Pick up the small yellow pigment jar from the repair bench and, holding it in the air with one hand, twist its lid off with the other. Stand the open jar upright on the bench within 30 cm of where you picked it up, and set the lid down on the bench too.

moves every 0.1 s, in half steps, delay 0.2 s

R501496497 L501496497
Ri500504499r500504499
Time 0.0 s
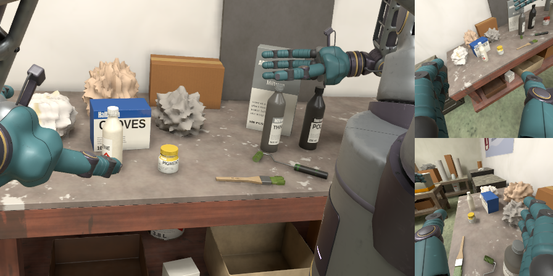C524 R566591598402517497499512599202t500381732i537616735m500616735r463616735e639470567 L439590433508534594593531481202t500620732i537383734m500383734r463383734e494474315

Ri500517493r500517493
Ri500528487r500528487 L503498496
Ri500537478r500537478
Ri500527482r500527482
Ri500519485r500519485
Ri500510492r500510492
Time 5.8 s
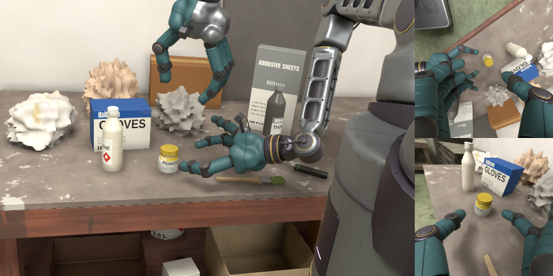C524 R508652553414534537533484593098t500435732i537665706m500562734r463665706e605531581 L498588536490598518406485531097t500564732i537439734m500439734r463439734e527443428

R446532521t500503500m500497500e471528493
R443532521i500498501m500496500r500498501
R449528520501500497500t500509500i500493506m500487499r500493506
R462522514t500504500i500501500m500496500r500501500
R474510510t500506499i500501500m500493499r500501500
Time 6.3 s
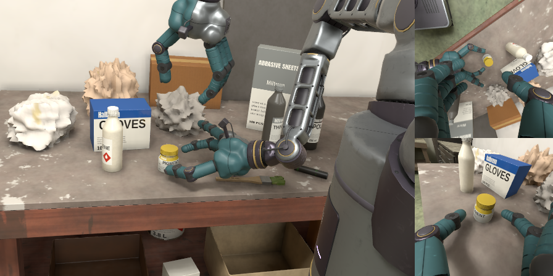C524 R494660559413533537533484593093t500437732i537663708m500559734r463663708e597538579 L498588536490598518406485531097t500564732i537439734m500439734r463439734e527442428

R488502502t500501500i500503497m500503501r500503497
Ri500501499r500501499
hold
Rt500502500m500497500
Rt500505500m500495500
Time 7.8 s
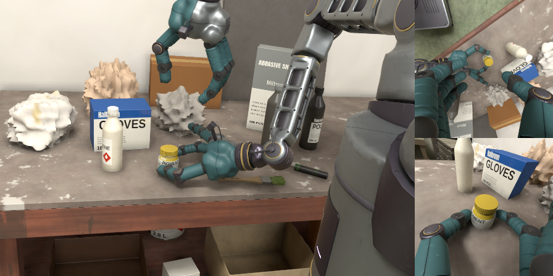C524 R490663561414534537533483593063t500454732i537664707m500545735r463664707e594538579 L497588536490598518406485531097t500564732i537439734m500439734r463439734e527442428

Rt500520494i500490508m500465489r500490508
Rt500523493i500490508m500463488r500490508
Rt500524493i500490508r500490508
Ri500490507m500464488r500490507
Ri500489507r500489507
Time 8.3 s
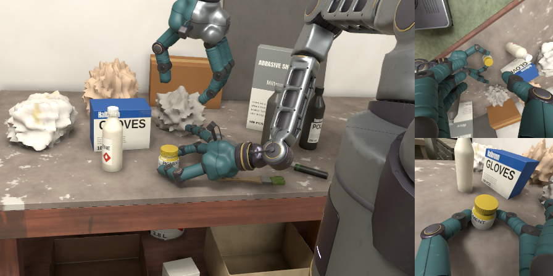C524 R490664561414535537533483593057t500455731i537652716m500541734r463652716e594538579 L497588536490598518406485531097t500564732i537439734m500439734r463439734e527442428

Ri500489507r500489507
Ri500489506r500489506
Ri500489506r500489506 L502496499t500497500i500503500m500503500r500503500
R501490497i500489506r500489506 L496498509498504501500t500492500i500508500m500508500r500508500
R501482497i500490505r500490505 L489504525496508500500t500499500i500501500m500501500r500501500
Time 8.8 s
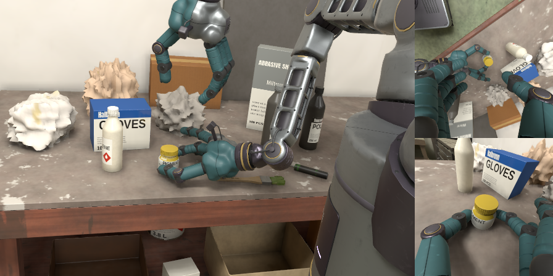C524 R490664561414534537533483593057t500455731i537635727m500541734r463635727e594538579 L497588536490598518406485531097t500564732i537439734m500439734r463439734e527442428

R501472497 L476512548493512499500t500493500i500503500m500503500r500503500
R501464497e506478503 L467520567492518498500t500498500i500502500m500502500r500502500
R502458492 L462528579490522499500t500495500i500505500m500505500r500505500
R504456491 L461538582491522500500t500495500i500505500m500505500r500505500
R504454486 L470552572493522499500i500505500m500505500r500505500
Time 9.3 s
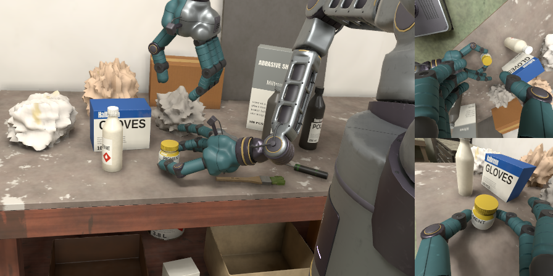C524 R490657560414535537533483593057t500455731i537626731m500541734r463626731e595533580 L491592549494599511411490544085t500558732i537445735m500445735r463445735e522459440

R504456482 L480568555493522499500t500494499
R505458476 L498580522496522500500t500485497i500508499m500508499r500508499
R505460472e505488502 L515582489497522502500t500497500i500502500m500502500r500502500
R506464469 L520572470498518501500t500503501
R506472469 L520558470497516499500
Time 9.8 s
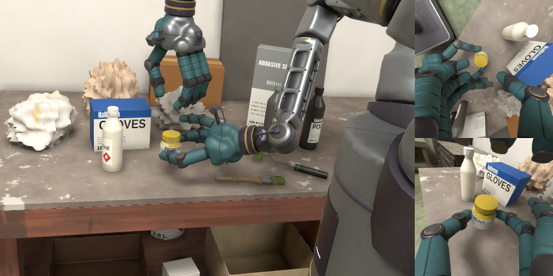C524 R491647556414535537533483593057t500455731i537625731m500541734r463625731e595525580 L488610560499600502422498562065t500546730i537453734m500453734r463453734e520486455

R505480476 L513540481497512499500t500504501i500498500m500498500r500498500
R505488484499500503500 L508528491497508499500
L504512495i500499500m500499500r500499500
hold
hold
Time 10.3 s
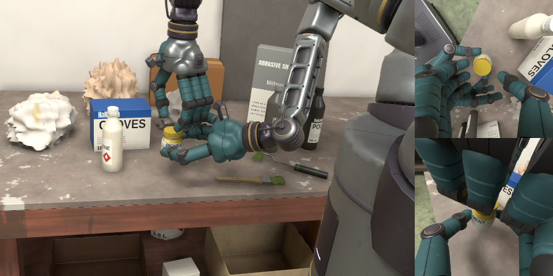C524 R492643551414535537533484593057t500455731i537625731m500541734r463625731e595525580 L490621556500600500428500570074t500552732i537450734m500450734r463450734e519491456

hold
L502506499
L503518501t500499500
L503528501502500499500t500497499i500501500m500501500r500501500
L503530501t500498500i500502500m500502500r500502500
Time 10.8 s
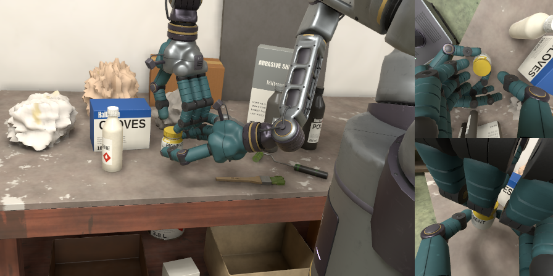C524 R492643551414534537533484593057t500455731i537625731m500541734r463625731e595525580 L490623556500600500428500569074t500552732i537450734m500450734r463450734e519492456

L502524499t500497500
R501494497 L503514498t500489498i500506499m500506499r500506499
L503506496t500499500i500501500m500501500r500501500
Lt500492498i500505499m500505499r500505499
Lt500504501i500500501m500500501r500500501
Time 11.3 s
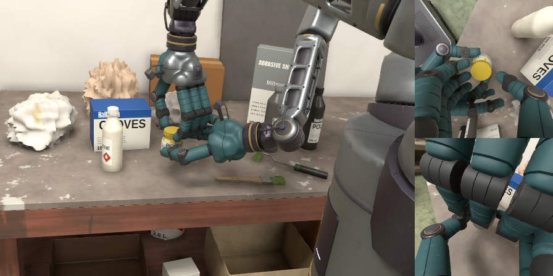C524 R492643551414534537533484593057t500455731i537625731m500541734r463625731e595525580 L491629557500600500428500569062t500545731i537454734m500454734r463454734e518496457

Lt500499501i500502501m500502501r500502501
Lt500498502i500504501m500504501r500504501
Lt500496501i500505500m500505500r500505500
Lt500495500i500506500m500506500r500506500
Lt500494500i500506500m500501500r500506500
Lt500494500i500506500r500506500
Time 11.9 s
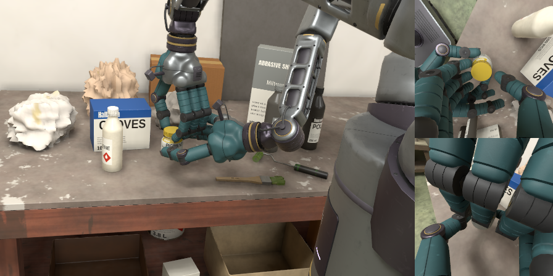C524 R492643551414534537533484593057t500456731i537625731m500541734r463625731e595525580 L491629556500600501428500569056t500543732i537459735m500458735r463459735e518496457

Lt500494500i500506500r500506500
Lt500494500i500500499r500506500
Lt500494500r500506500
Lt500494500r500506500
R503496496 Lt500500499r500506500
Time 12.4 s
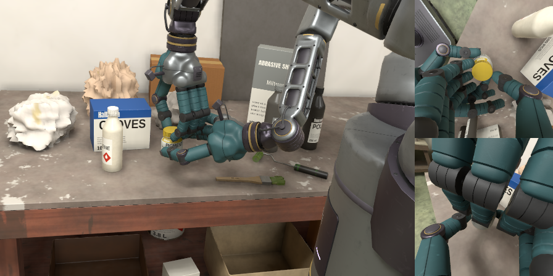C524 R492643551414534537533484593057t500456731i537625731m500541734r463625731e595525580 L491629556500600500428500569048t500535732i537463735m500459735r463468735e518496457

Lt500501500i500501500r500506500
Li500501500r500506500
Lr500506500
Lr500506500
Lr500506500
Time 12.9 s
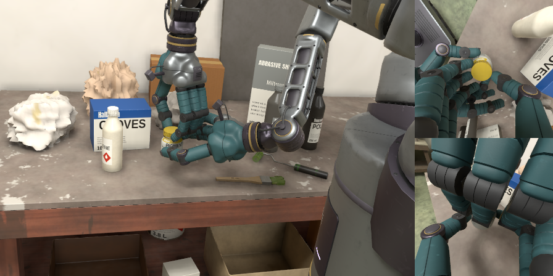C524 R492643551414534537533484593057t500456731i537625731m500541734r463625731e595525580 L491629556500600501428500569048t500534732i537461735m500458735r463477735e518496457

Lr500506500
Lr500506500
Lr500506500
Lr500506500
Lt500495498i500503499m500504499r500502498
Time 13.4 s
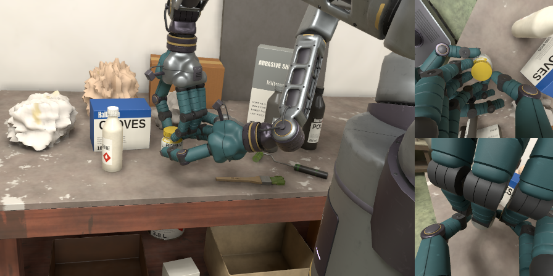C524 R492643551414534537533484593057t500456731i537625731m500541734r463625731e595525580 L491629556500600501428500569048t500534732i537461735m500458735r463486735e518496457

Lt500488496i500506498m500507498r500505497
Lt500482494i500509498m500510498r500507496
Lt500484495m500510498
Li500510498
Lm500512497
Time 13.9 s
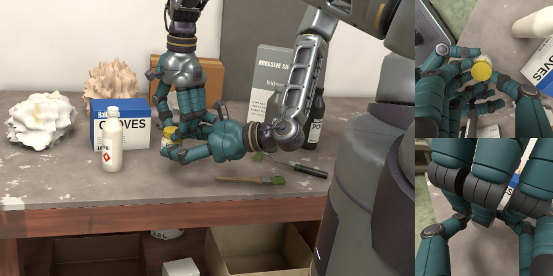C524 R492643551414534537533484593057t500455731i537625731m500541734r463625731e595525580 L491629556500600500428500569043t500530731i537462734m500459735r463490733e518496457

Li500511497r500503499
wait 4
L502492499
hold
hold
hold
L501494497500492500500r500502500
L499494498500482500500
L497494499500472500500
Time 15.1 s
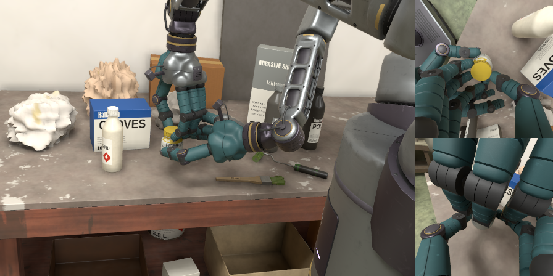C524 R492643551414534537533484593057t500456731i537625731m500541734r463625731e595525580 L491629557500600500428500569043t500530731i537462734m500459735r463491733e518496457

L497494499501466502500t500484494i500512497m500513496r500505498
L495494498499458503500t500482493i500513496m500515496r500507497
Rt500521495i500499501m500461487r500499501 L495492498499454503500t500480492i500513496m500516495r500509496
L494494497500450500500r500506497
L493494495500448500500i500514496m500516496
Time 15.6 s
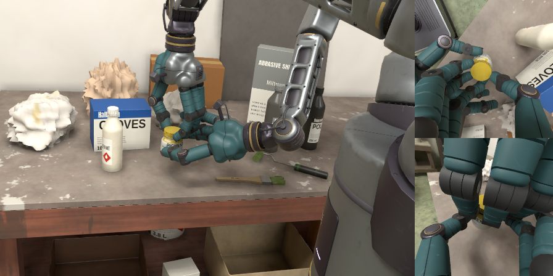C524 R491643550413534535531484594057t500458730i537625731m500543735r463625731e595524580 L490629557500600500412500547042t500529731i537463734m500459735r463495732e520496459

L493492495500446500500t500481493
L494492494500450500500
L497492495500460500500t500483494i500513496m500515496r500499500
L497494495498470501500t500482494i500514496m500516496
L500494496499484503500t500481493i500515496
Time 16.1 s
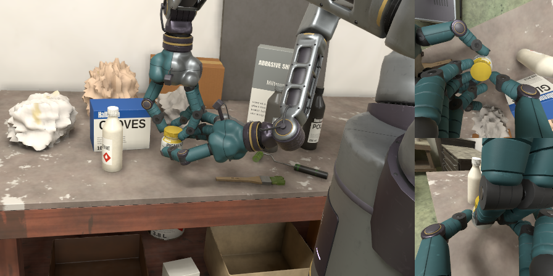C524 R492643551413534536532484593057t500456731i537625732m500542735r463625732e595524580 L488629557501600501400501506042t500528730i537462734m500459735r463499730e521495459

hold
Lt500483494i500514496m500515496
Lt500487496i500512497m500513497r500498502
L501494497500498500500t500484494i500514496m500515496r500500501
L500494496500482500500t500488496i500511497m500512497r500498501
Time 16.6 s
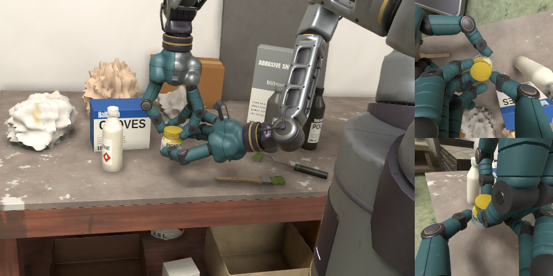C524 R492643551413534537533484593057t500456731i537625732m500542735r463625732e595525580 L487629556500600500400500496042t500529731i537462734m500459735r463498730e522495460

L497494495500464500500
L495492491500440500500t500486495i500512497m500513497
L493492488500422500500t500484494i500513496m500514496r500501499e517498514
L494492485500406500500t500482493i500514496m500515496r500502499
L496492484500398500500t500481493i500515496m500516496r500503499
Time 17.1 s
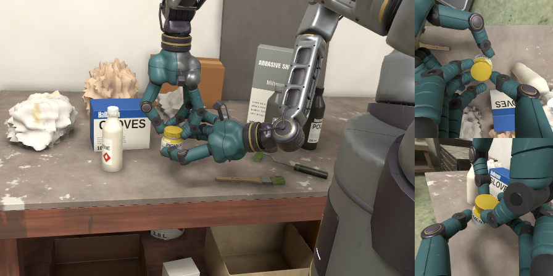C524 R492643551413534537533484593057t500456731i537625732m500542735r463625732e595525580 L486629556500600500407500464042t500529731i537462734m500459735r463496731e524493461

L499494482500394500500t500480493
L501492481498392501500
L505490481498392501500
L508492482498392501500
L512492484500394500500
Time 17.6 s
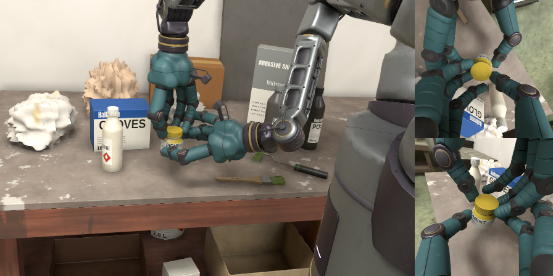C524 R492643551413534537533484593057t500456731i537625732m500542735r463625732e595525580 L485629552500600501474501403042t500529731i537462734m500459734r463499730e529487462

L513492486499394498500
L515492489499392498500
L517492490497392499500e547506526
L519492494497394499500
L521492497498394501500
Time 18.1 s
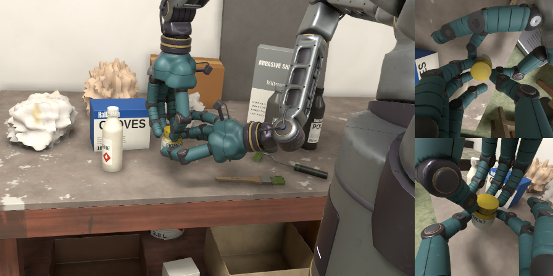C524 R492643551414534537533484593057t500456731i537625732m500542735r463625732e595525580 L488629549500600501567501425042t500529731i537462734m500459735r463499730e539483466

L519492501500394500500
L518492504500394500500
L516494505499394498500
L516494507500394500500
L513492511500394500500
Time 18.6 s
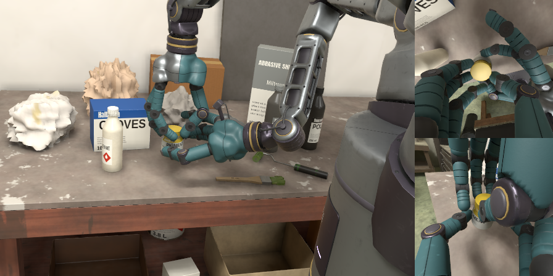C524 R492643551414534537533484593057t500456731i537625732m500542735r463625732e595525580 L492629549500600501599500514042t500528731i537462734m500459735r463499730e550484472

L511492512500394500500
L507492512500404500500
L503494510500416500500e525534516
L501492506501434502500
L502494503501452502500
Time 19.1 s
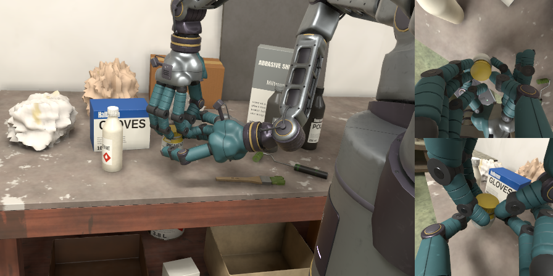C524 R492643551414535537533484593057t500456731i537625732m500541735r463625732e595525580 L494628553500600500548500588042t500528731i537462734m500459735r463499730e558490476

L501492502501468502500
Rm500462485 L500492500500478500500
hold
hold
Lt500483494r500499501
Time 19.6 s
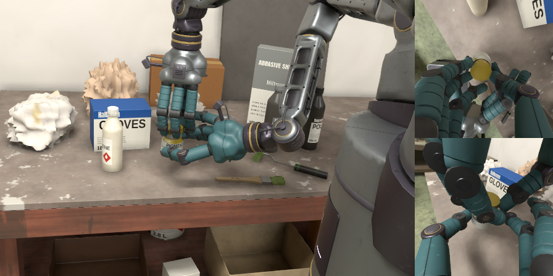C524 R492643551414534537533484593057t500456731i537625732m500541735r463625732e595525580 L494627554500600500513500599042t500528731i537462734m500459735r463499730e560492478

Lt500488496i500512497m500513497r500497502
R501496497 Lr500497501
R502500499 L502494499
R502506503 L502490499502504499500
R503512514 L501484497500510500500t500487495i500513497
R504512528e514506501 L499478494501516502500
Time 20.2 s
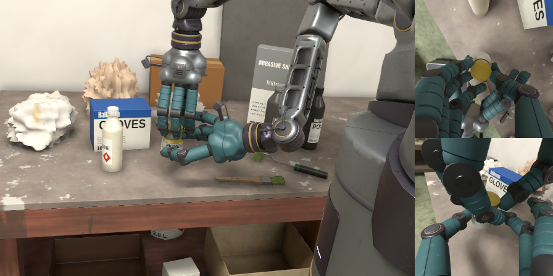C524 R492644551414534537533484593057t500455731i537625732m500541734r463625732e595526580 L494627554500600500515500599042t500529731i537462734m500459735r463496731e560491478

R507510542 L499472494500522500500t500484494i500514496m500515496r500502499
R511508551 L497468490500526500500t500482493i500515496m500516496r500503499
R510506554 L491478480500528500500t500481493
R509504557502500499500 L485492474500530500500
R510504559e517486502 L483510470499534498500i500516496
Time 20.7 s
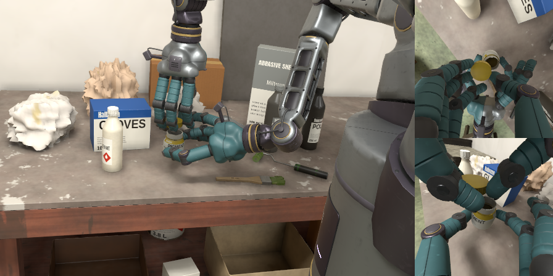C524 R493648562413534536533484593057t500455732i537625732m500541734r463625732e599524581 L492621553500600501534500594042t500529731i537462734m500459735r463498730e559486476

R510506559e520488503 L483522473499536498500
R510506559e517490502 L487530477500538500500
R509506557e512496500 L489532481500538500500
R510510554e507500501 L493534483500536500500
R511512551e507506501 L491534484500536500500
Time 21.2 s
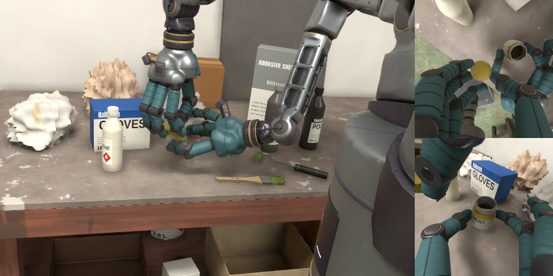C524 R495651578413534536533484593057t500455732i537625732m500541734r463625732e603521581 L488628547500600500563500577042t500529731i537462734m500459735r463499730e553486474

R509516545e507514501 L492536486501538502500
R508526535 L496542484500538500500
R504526523 L496540489502536499500
R501528511 L495536491502536499500
R502526503 L497538490500536500500
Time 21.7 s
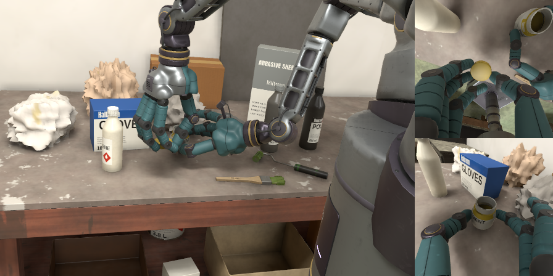C524 R497657589413534536533484593057t500455732i537625732m500541734r463625732e605524581 L486639544500600500586500551042t500529731i537462734m500459735r463499730e547490473

R503520501 L498536492501536502500
R503514498 L499536494501534502500
R503506498 L500534491502534499500
L499532494502532499500
Rt500517496m500472491 L500530496503528501500
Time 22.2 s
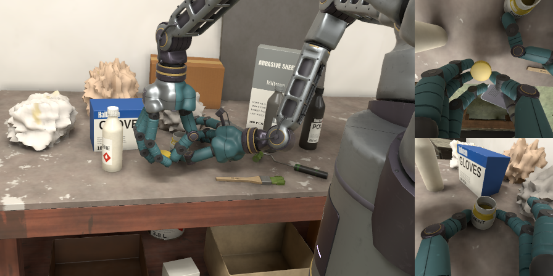C524 R497663590413534537533483593057t500455732i537625732m500541734r463625732e604529581 L485649543500600500598500521042t500529731i537462734m500459735r463499730e542496472

R501496497t500506499m500490498 L503530496501520502500
R501496497t500499500m500501500 L502526495501512502500
Rt500499500m500501500 L501522497501506502500
Rt500498500m500501500 L501520497
Rt500498500m500501500 L503518496t500483494i500515495m500515496r500499500
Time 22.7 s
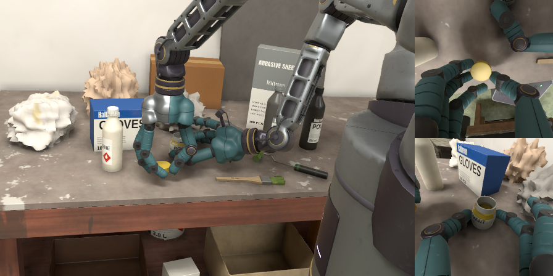C524 R497663590414534537533483593061t500454732i537625732m500543735r463625732e604529581 L485658542500600500600500504042t500529731i537462734m500459735r463499730e540501472

Rt500494500i500507497m500505500r500507497 L503516496t500488496i500512496m500513497r500497501
Rt500488500i500522488m500513500r500522488 L501510497
Rt500488500i500525486m500514500r500525486 L499506498
Ri500521486m500510500r500521486 L499502498
Ri500518486m500504500r500518486 L501500497
